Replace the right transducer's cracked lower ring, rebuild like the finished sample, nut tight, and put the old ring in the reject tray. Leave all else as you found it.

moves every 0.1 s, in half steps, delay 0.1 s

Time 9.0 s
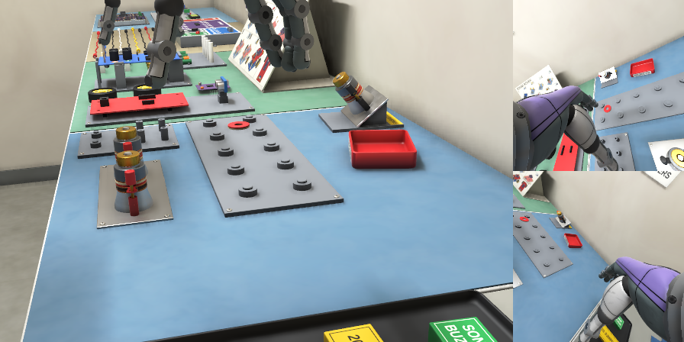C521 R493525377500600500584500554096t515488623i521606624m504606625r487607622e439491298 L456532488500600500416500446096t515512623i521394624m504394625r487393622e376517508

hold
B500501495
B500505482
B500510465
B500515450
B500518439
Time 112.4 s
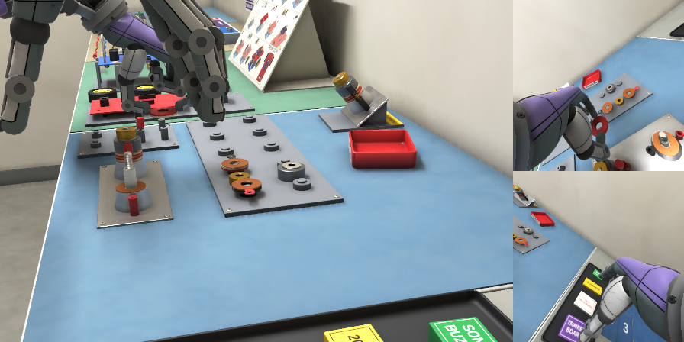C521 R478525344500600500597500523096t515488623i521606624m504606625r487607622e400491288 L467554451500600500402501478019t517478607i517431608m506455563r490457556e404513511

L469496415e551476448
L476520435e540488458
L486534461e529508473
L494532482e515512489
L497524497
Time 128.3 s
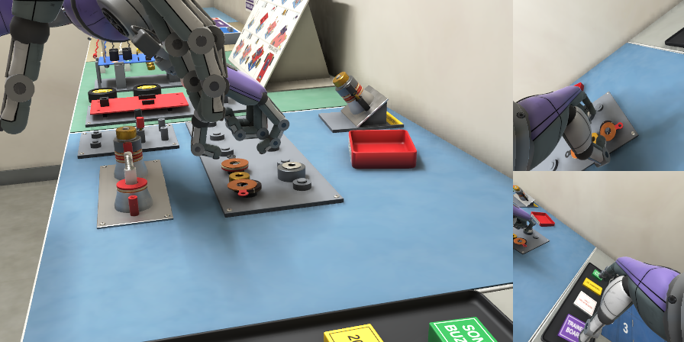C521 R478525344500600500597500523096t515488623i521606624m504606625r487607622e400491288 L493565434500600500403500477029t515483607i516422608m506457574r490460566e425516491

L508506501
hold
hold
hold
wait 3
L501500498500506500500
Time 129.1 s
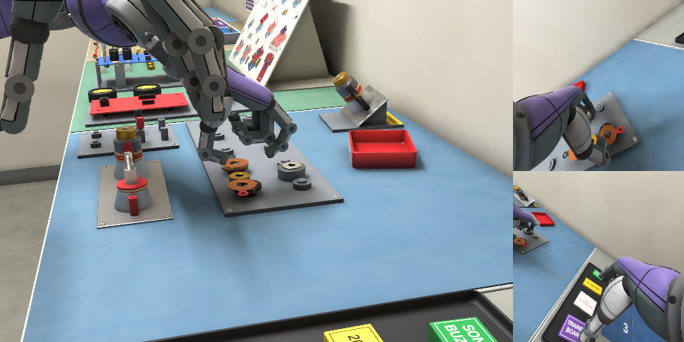C521 R478525344500600500597500523096t515488623i521606624m504606625r487607622e400491288 L495567434500600500404500473030t515484607i516422608m506457574r490460566e426517489

L501502498500514500500
L498504499500524500500
L497506501500532500500e487504520
L497506501500534500500
L498504499500536500500
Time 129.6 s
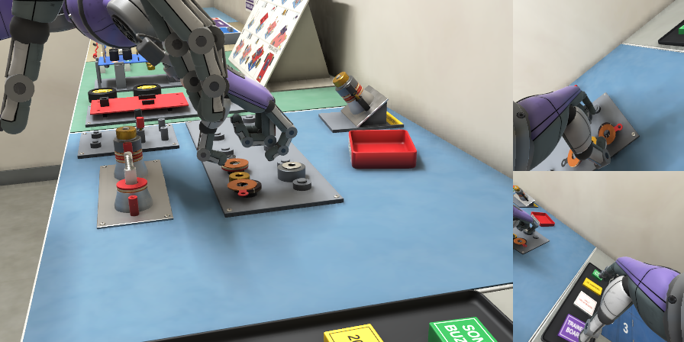C521 R478525344500600500597500523096t515488623i521606624m504606625r487607622e400491288 L495567434500600500401500489030t515484607i516422608m506457574r490460566e424518492

L498506499500534500500
L498506499500534500500
L498506499500536500500
L498506499498536499500
L498506499498536499500e490506513
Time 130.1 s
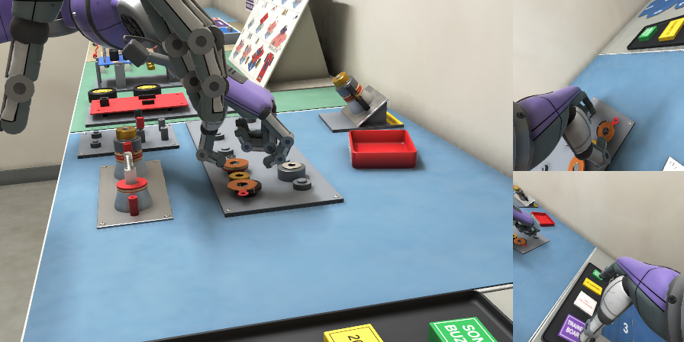C521 R478525344500600500597500523096t515488623i521606624m504606625r487607622e400491288 L494569434500600501403500522030t515484607i516422608m506457574r490460566e421521497

L498506499500534500500
L498510499500528500500
L498516499500520500500
L498524499500512500500
L500528500
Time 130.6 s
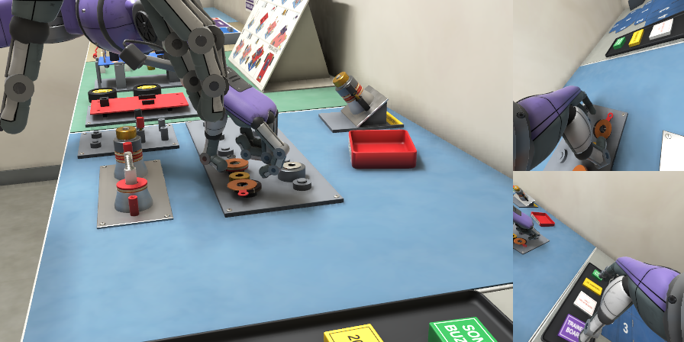C521 R478525344500600500597500523096t515488623i521606624m504606625r487607622e400491288 L494571434501600500412500548030t515484607i516422608m506457574r490460566e420523499

L499518502
hold
hold
hold
Lt501495499i501506500
Lt501490499i501511500
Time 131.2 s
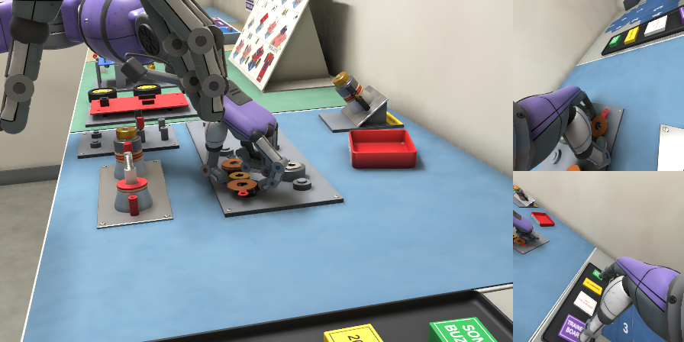C521 R478525344500600500597500523096t515488623i521606624m504606625r487607622e400491288 L494575434500600500413500550030t515484607i516422608m506457574r490460566e420526499

Lt501490499i501512500
Lt501492500i500501500
L500502500t500502499i500501498m500500499r500500499
Lt500500498i501503497m500500497r500500497
L500492500t500502499
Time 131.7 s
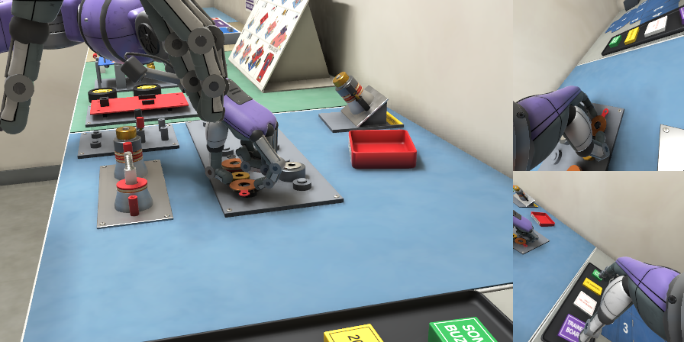C521 R478525344500600500597500523096t515488623i521606624m504606625r487607622e400491288 L494575434500600500413500550018t517476607i517428608m506457574r490460566e420526499

L500474500t500499499i500502500m500500497r500500497
L494454499i500502501m500500497r500500497
L486444498t500498500r500499498
L465442496m500499498e485462511
L440446494500502500500
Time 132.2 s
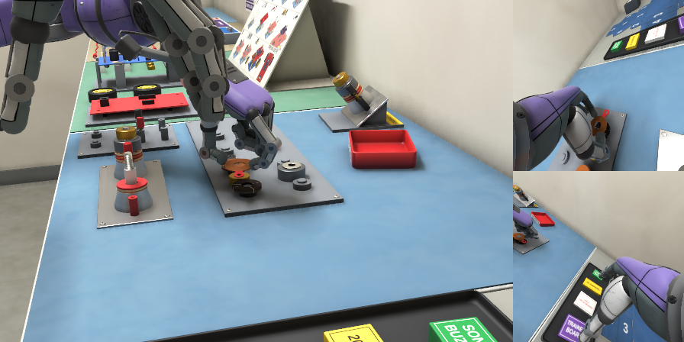C521 R478525344500600500597500523096t515488623i521606624m504606625r487607622e400491288 L492567433501600500413500550019t517478606i517430608m506457569r490459561e419522500

L418450493500504500500t500498499i501504499
L410456492499504502500
L408464491t500497499
L411470490501504503500i500505498m500500499r500500499e463478526
L423490493r500499498e469488522
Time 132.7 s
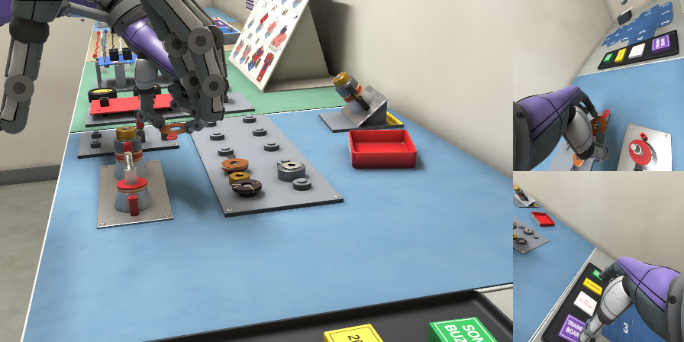C521 R478525344500600500597500523096t515488623i521606624m504606625r487607622e400491288 L472554431501600500414501552019t517478607i517430608m506456568r490459561e410515507

L450520496500502500500t500496499i501506498m500500498r500499498e481504514
L473538497m500500498r500499498
L490536498i501505498m500500498
L496524498t500498499i501504499
Li500504499m500500501r500501501
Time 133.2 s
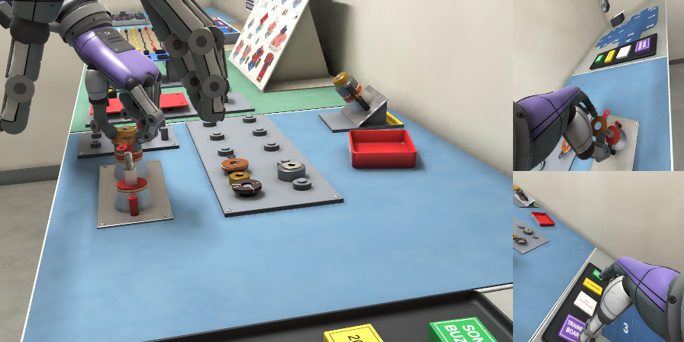C521 R478525344500600500597500523096t515488623i521606624m504606625r487607622e400491288 L459558430501600500415501553019t517478607i517430608m506456565r490458558e405516511

Lm500500502r500501502
L502500501m500500502
hold
hold
hold
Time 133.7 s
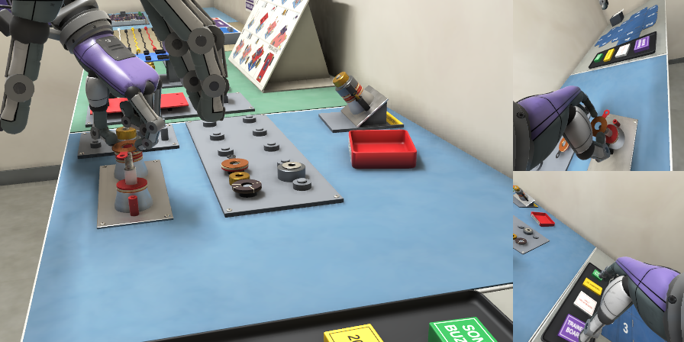C521 R478525344500600500597500523096t515488623i521606624m504606625r487607622e400491288 L459560430501600500415500553019t517478607i517430608m506456567r490458560e405516511

hold
L500502500494506504500
L500508500488510508500
L502520501488510508500
L502528501491508507500
L500534500
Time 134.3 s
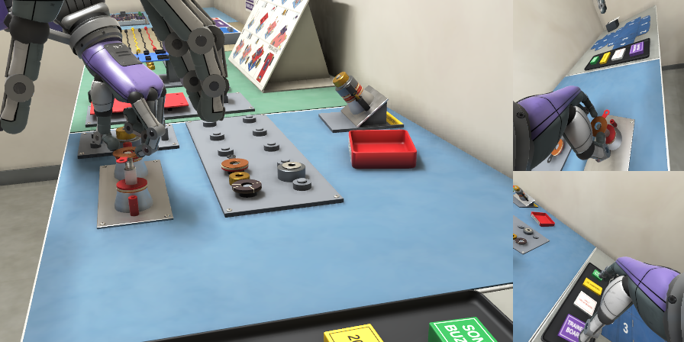C521 R478525344500600500597500523096t515488623i521606624m504606625r487607622e400491288 L459562430496600493419500558019t517478607i517430608m506456567r490458560e404519512

L500534500499502502500
L500534500
L500532500
L500518500
hold
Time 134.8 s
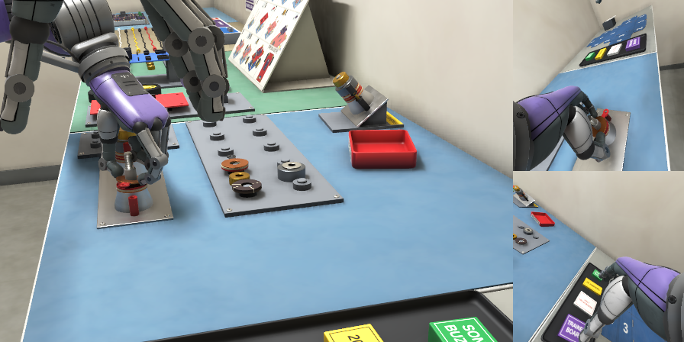C521 R478525344500600500597500523096t515488623i521606624m504606625r487607622e400491288 L459571430494599492420500560019t517478607i517431608m506456567r490458560e404525513

hold
Li500503499m500500501
Lt500499500i500501500
Lt500501500i500499500m500500499
Lt500502500m500500499
Lt500503500i500498500
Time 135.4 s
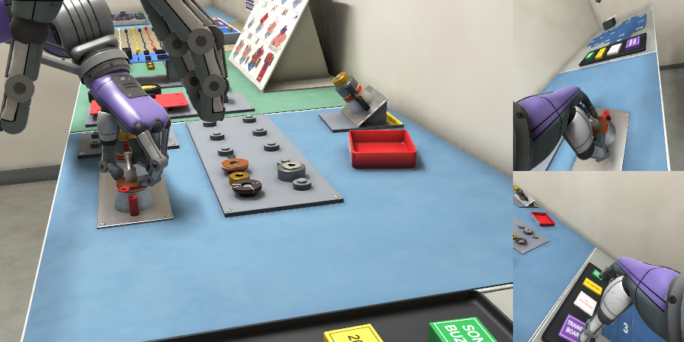C521 R478525344500600500597500523096t515488623i521606624m504606625r487607622e400491288 L459571430494600492420500560019t517478607i517430608m506456567r490458560e404525513

Lt500503500i500497500
Lt499505500i499493499m500500501r500500501
Li499493499m500501504r500501503
Lm500500505r500501505
Li500499500m500500505
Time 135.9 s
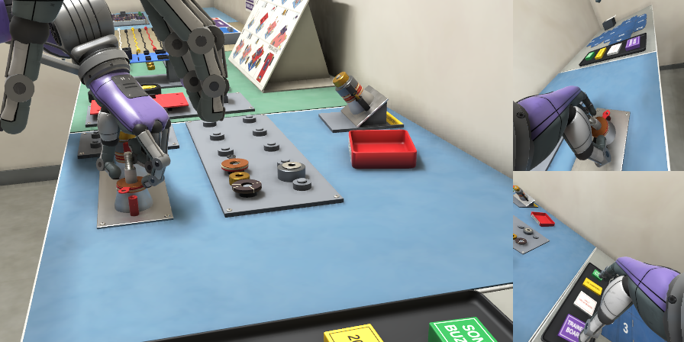C521 R478525344500600500597500523096t515488623i521606624m504606625r487607622e400491288 L459571430494599492420500560028t516483607i516423608m506456568r490459561e404525513

Lr500500503
Lm500500502
L500496500
L500482500m500500501e497484501
L500464500
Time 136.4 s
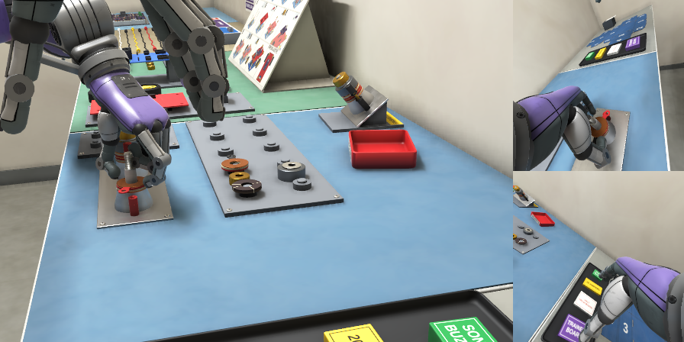C521 R478525344500600500597500523096t515488623i521606624m504606625r487607622e400491288 L459571430494599492420500560030t516484607i516422608m506456574r490459566e404525513

L500444500
L500432500
L500440500
L500458500
L500478500
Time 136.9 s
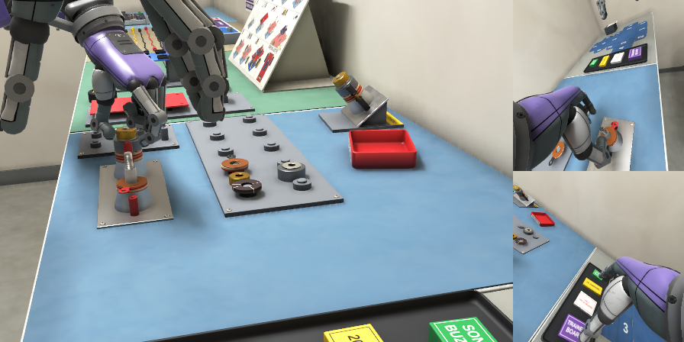C521 R478525344500600500597500523096t515488623i521606624m504606625r487607622e400491288 L459557430494600492420500560030t516484607i516422608m506456574r490459566e404518512

hold
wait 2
Lt500500501i500499502m500500501
Lt501504508i500493510m499499512
Lt502513515i502483516m498486534
Lt499522515i504477513m499463546
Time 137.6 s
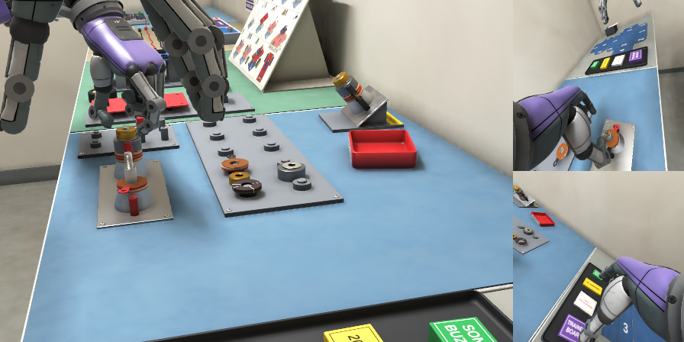C521 R478525344500600500597500523096t515488623i521606624m504606625r487607622e400491288 L459554430494599492420500560032t516485610i516419612m506457578r490459566e404517512

Lt500522507i507482505m501443535
Li506492500m502453515
Lt499506499m502473502
hold
hold
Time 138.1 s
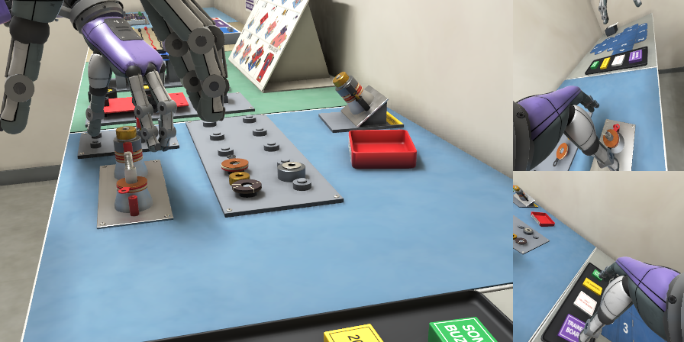C521 R478525344500600500597500523096t515488623i521606624m504606625r487607622e400491288 L459554430494599492420500560096t517511623i523397625m506397626r490459566e404517512

L508484508500498500500t499491501i500504500m500505499
L519472517501492498500t499486501i500510500m500511499e496484498
L542490533504468500500t500485501i500509500m500511500e499482497
L566516550507442499500t500488500i501506498m500512500e508488492
L577530559508432497500t500488500i501507499m500512500e514490488
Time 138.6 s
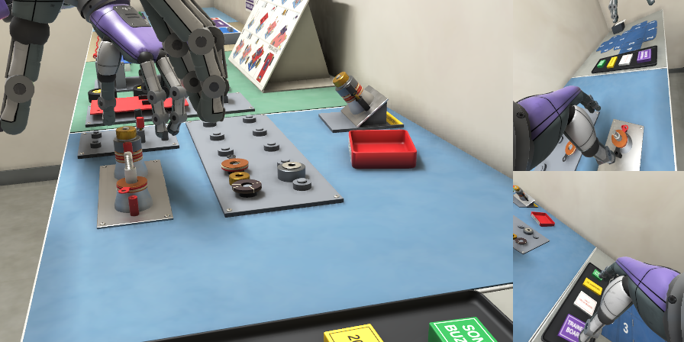C521 R478525344500600500597500523096t515488623i521606624m504606625r487607622e400491288 L464551434495600493414499551078t515499624i523407626m507404625r490459566e404515511

L583534566508430497500t500494500i500511500m500512500
L581532565508434497500t500495500i500512500m500511500
L577534559508438497500t500497500i500505500m500505500
L555528543507452499500t500497500i500504500m500503500
L533524525504470500500t500501500i500501500m499500500
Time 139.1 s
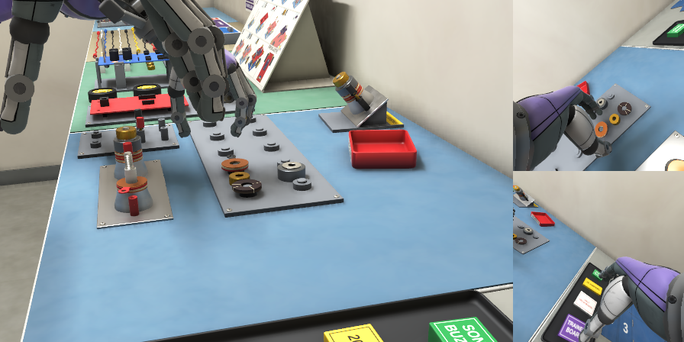C521 R478525344500600500597500523096t515488623i521606624m504606625r487607622e400491288 L485559451500600498400499492051t515487624i524420625m507421625r490459566e410514507

L516526513503486499500t500497500i500503500m500503500r500500499
L508528506t500499500i500501500m500501500r500500501
L504518502t500497500i500502500m500501500r500501500
Lt500499500i500499500r500500501
L500500500i500499500
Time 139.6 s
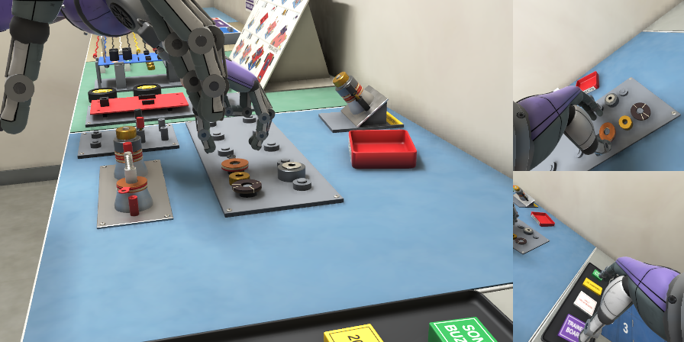C521 R478525344500600500597500523096t515488623i521606624m504606625r487607622e400491288 L490566455500600500402500478047t515485624i524423625m506423625r490460566e414517504

hold
hold
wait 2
L498514499e501498498
L498530499
L498534499
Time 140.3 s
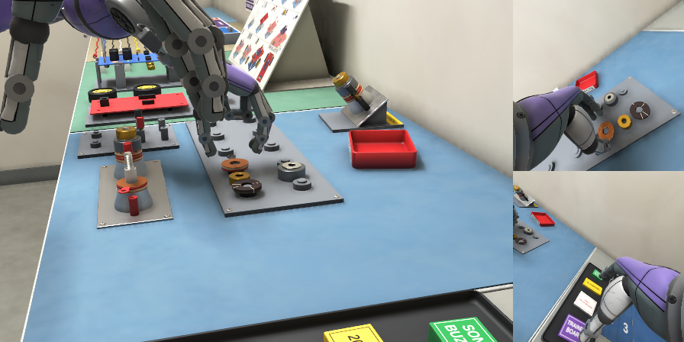C521 R478525344500600500597500523096t515488623i521606624m504606625r487607622e400491288 L490568454500600500402500478047t515484624i524422625m506423625r490460566e413517504

L500528500
L500518500
hold
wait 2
Lt500494500i500506500m500505500
Lt500489500i500511500m500511500
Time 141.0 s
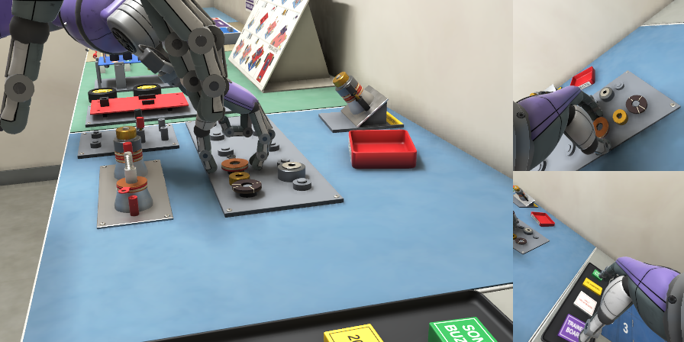C521 R478525344500600500597500523096t515488623i521606624m504606625r487607622e400491288 L490573454500600500402500478047t515484624i524422625m506423625r490460566e414519505

Lt500488500i500512500m500512500
Lt500497500i500501500m500501500r500500499
Lt500494498i499501499m500501498r500500498
Lt501491498i499503499m500503498r500500497
L500490500r500500497
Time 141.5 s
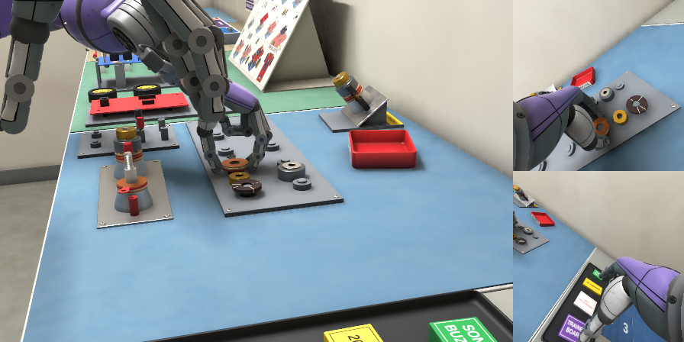C521 R478525344500600500597500523096t515488623i521606624m504606625r487607622e400491288 L490573454500600500402500478033t515477625i524429626m506429625r490459565e414519505

L500474500i500505499m500506499r500500497
L493456495t500494499m500505499r500500497
L482444486r500500497
L464442472i499503500m500504499r500500497e493462497
L443452454
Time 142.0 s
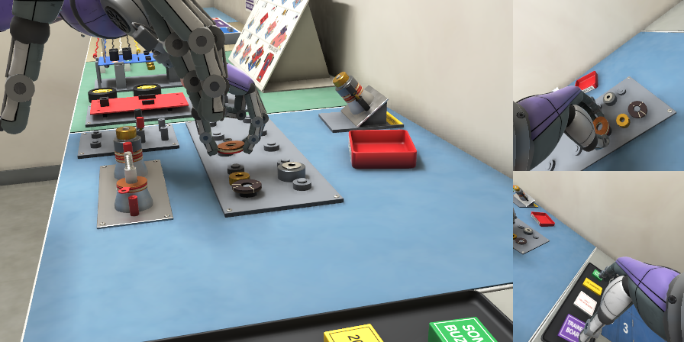C521 R478525344500600500597500523096t515488623i521606624m504606625r487607622e400491288 L488564453500600500402500478031t515477625i524430625m506430625r490459561e413516505

L429460443t500492498i499504499r500499498
L423466441t500491498m500505499
L423468441t500490498i500505499r500499498e503466482
L426468440m500505498r500499498e506460476
L435482448t501490498
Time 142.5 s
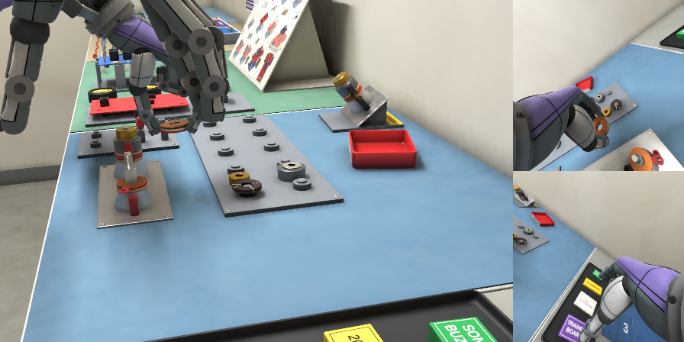C521 R478525344500600500597500523096t515488623i521606624m504606625r487607622e400491288 L470554439501600500402501478031t515476624i524431625m506430626r490458557e412507502

L450508459i499504499r500499499
L469526476t501492498i499503499
L485530489m500504499
L497522497t501493498r500500501
L500512500t501493499
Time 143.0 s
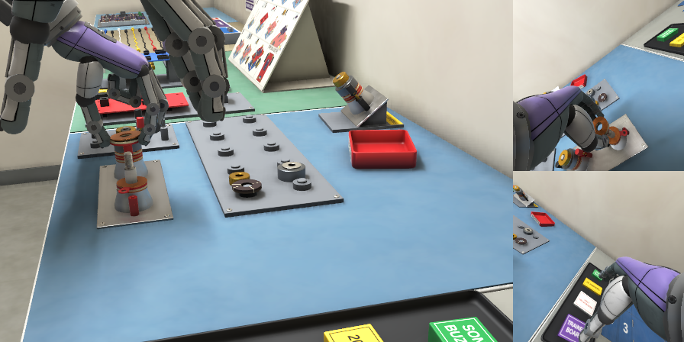C521 R478525344500600500597500523096t515488623i521606624m504606625r487607622e400491288 L459555430500600500402500478031t515477624i524431625m506430625r490457556e415505498

hold
hold
hold
hold
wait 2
L499514497500498500500
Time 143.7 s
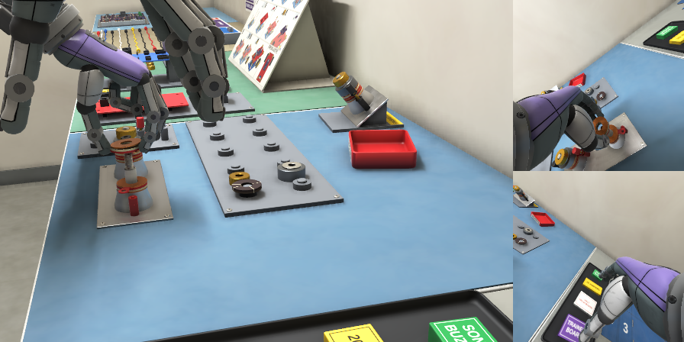C521 R478525344500600500597500523096t515488623i521606624m504606625r487607622e400491288 L459557430500600500402500478031t515477624i524431625m506430625r490457557e416505498

L499530497500496500500
L499538497500496500500
L500534500
L500530500e505510498
L498528499
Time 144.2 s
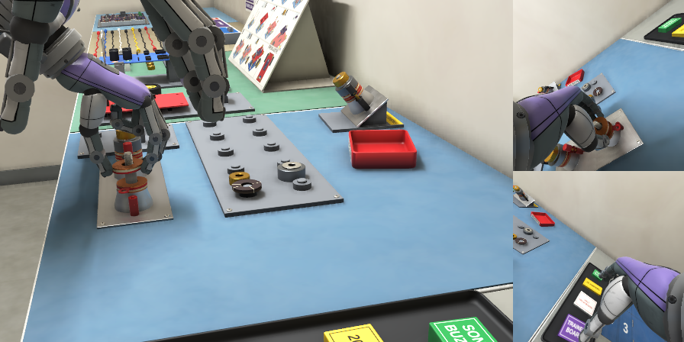C521 R478525344500600500597500523096t515488623i521606624m504606625r487607622e400491288 L458564430500600500403500476030t516476624i524431625m506431625r490457557e418509498

L500518500t500496499i500501500m500501500
Lt499498500r500501501
Lt499497500i500500501r500501502
Lt500496499i500501500m500501500
Lt500495499
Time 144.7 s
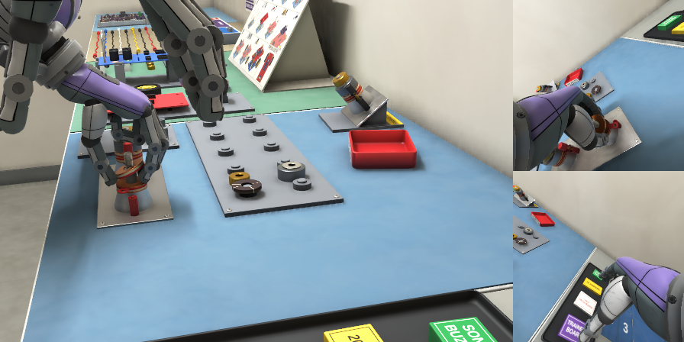C521 R478525344500600500597500523096t515488623i521606624m504606625r487607622e400491288 L458567429501600500403501476024t515473624i523434624m506434624r490458558e418510498

Lt500494499i500501500r500499499
Lt500493498m500501500r500499498
Lt500492498i500502500m500502500
Lt500492498i500503500m500502500
Lm500502500r500500499
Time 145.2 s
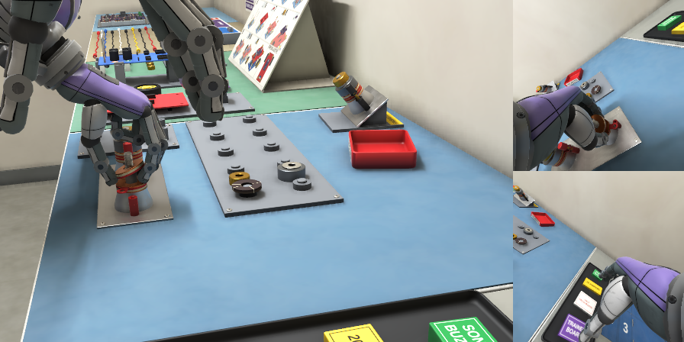C521 R478525344500600500597500523096t515488623i521606624m504606625r487607622e400491288 L458567429501600500403501476022t516472624i523435624m506436624r490457557e418510498

Lt500492498
Lt500491498m500501500
hold
hold
hold
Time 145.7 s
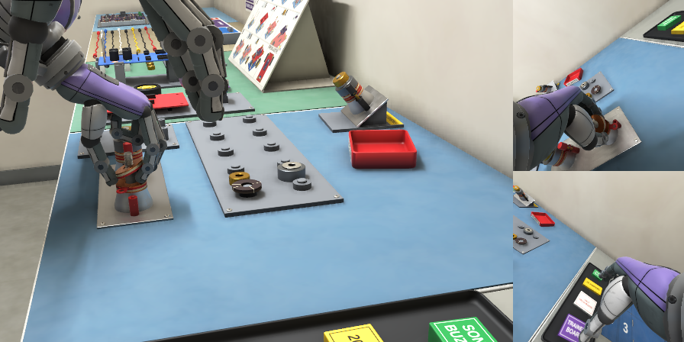C521 R478525344500600500597500523096t515488623i521606624m504606625r487607622e400491288 L458567429501600500403501476019t516472624i523437624m506437624r490457556e418510498

hold
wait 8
Lt500491498i500501500m500502500
hold
hold
hold
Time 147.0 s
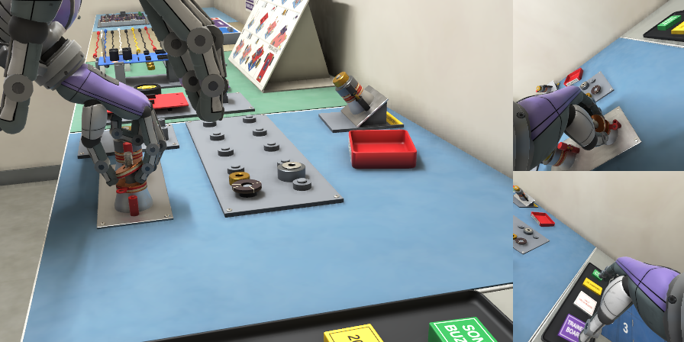C521 R478525344500600500597500523096t515488623i521606624m504606625r487607622e400491288 L458567429501600500403501476018t516471624i523438624m506438624r490457556e418510498

hold
hold
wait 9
L502504501501500507500
L502502501502500512500
L504502502501500513500
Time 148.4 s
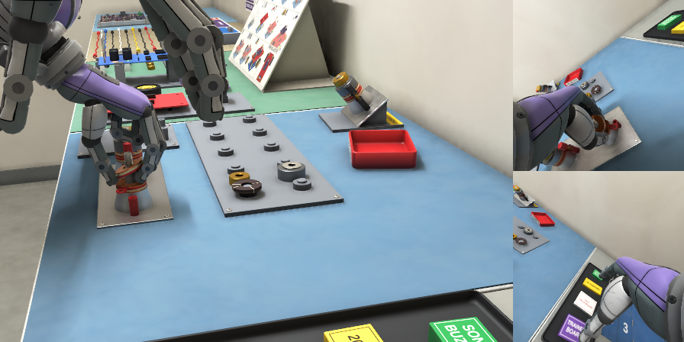C521 R478525344500600500597500523096t515488623i521606624m504606625r487607622e400491288 L458567429500600500403500476018t516471624i523438624m506438624r490457556e418510497

L504500500501500513500
L504498500502500512500
L504498500502500510500
hold
hold
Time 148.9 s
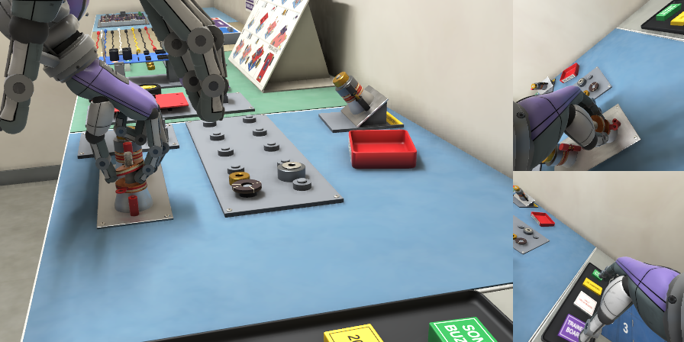C521 R478525344500600500597500523096t515488623i521606624m504606625r487607622e400491288 L458566429489599501403490476019t516472624i523438624m506437624r490457556e420509496

L502498501499500502500
hold
L502500501
hold
hold
Lt500501500i500498500m500498500
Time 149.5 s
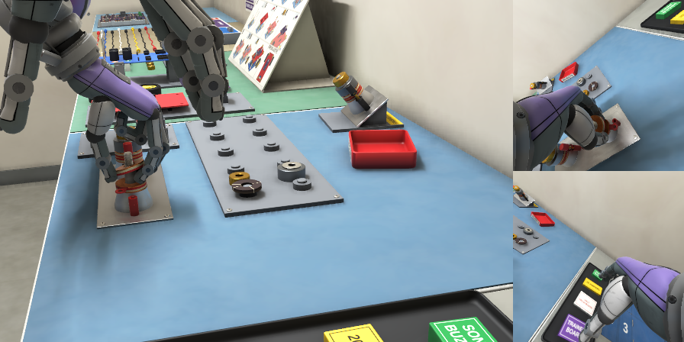C521 R478525344500600500597500523096t515488623i521606624m504606625r487607622e400491288 L458566429488599501404489476019t516472624i523438624m506437625r490457556e420509496

Lt500501500i499498500m501498500
Lt500499500m501498500
Li499498500m501498500
Lt500498500m500498500
Li500498500m500498500
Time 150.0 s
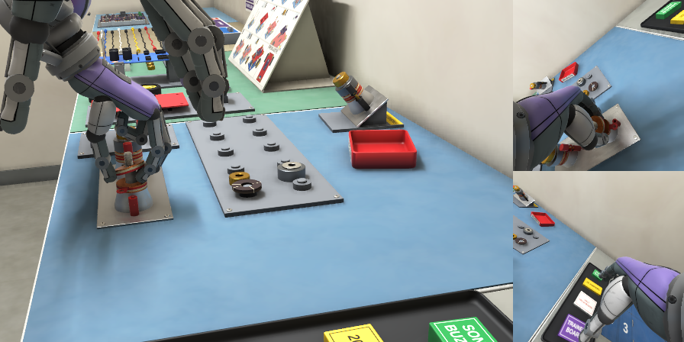C521 R478525344500600500597500523096t515488623i521606624m504606625r487607622e400491288 L459566429488599501404489476023t516473624i522436624m507434625r490457556e420509496

Li501498500m500498500
Lm500498500
Li501498500m500498500
Li501498500m500498500
Lm500498499
